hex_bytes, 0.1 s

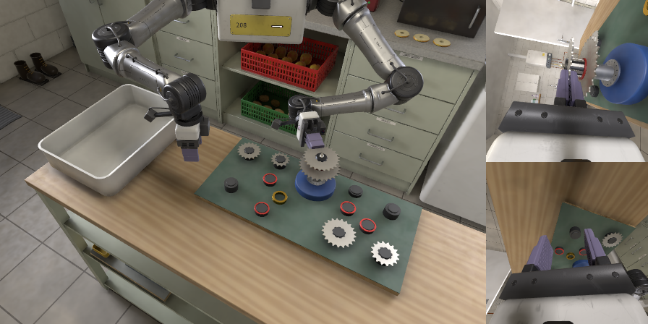R -132 622 647, 0 100 0, 2 0 100, 55. L 213 676 713, 17 0 -99, 0 100 0, 2. Base. Camera 813, 0 72 69, 100 0 0

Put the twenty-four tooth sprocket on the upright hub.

8008008008008008006A37FF822800800800800FFF800800800
